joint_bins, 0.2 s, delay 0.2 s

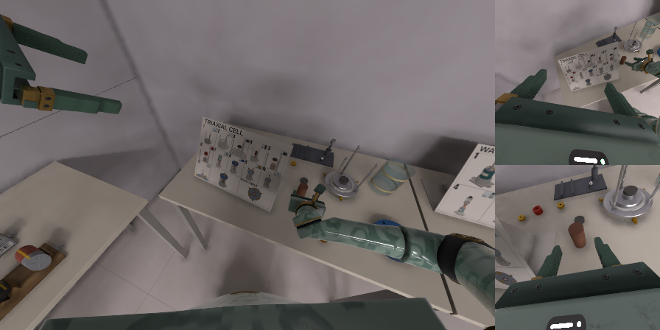R joints 34 43 -78 112 16 -101 -50, 448 -241 955, 77 -30 -56, -35 -94 2, 62. L joints 79 71 -31 134 -117 93 -25, 396 230 1412, 69 -45 -57, -71 -59 -40, 110. Torso joints 475. Base. Camera 108 -4 1512, 68 -3 -73, -4 -100 0

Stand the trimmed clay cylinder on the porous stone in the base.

133 125 125 112 123 143 125 144 128 128 128 128 128 128 128 255 128 128 128 128
